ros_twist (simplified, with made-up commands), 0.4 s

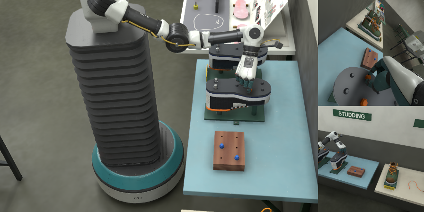R 561 -365 181, 0 0 -100, -35 -94 0, 4, tips 15 33 124, 17 59 125, 7 45 63, -10 42 56, -22 42 50. Base. Camera 264 -1600 1338, -4 71 -70, 100 -2 -8

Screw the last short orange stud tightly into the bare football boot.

twist: {linear: {x: 0.002, y: -0.001, z: 0.004}, angular: {x: 0.00, y: 0.00, z: 0.47}}
gripper: {position: 0.008}
thumb: {thumb_x: -0.007, thumb_y: -0.052, thumb_z: 0.015}
index: {index_x: -0.004, index_y: 0.047, index_z: 0.014}
middle: {middle_x: 0.000, middle_y: 0.000, middle_z: 0.000}
ring: {ring_x: 0.000, ring_y: -0.002, ring_z: 0.000}
little: {little_x: 0.000, little_y: 0.000, little_z: 0.000}
cmd_vel: {linear: {x: 0.000, y: 0.000}, angular: {z: 0.000}}
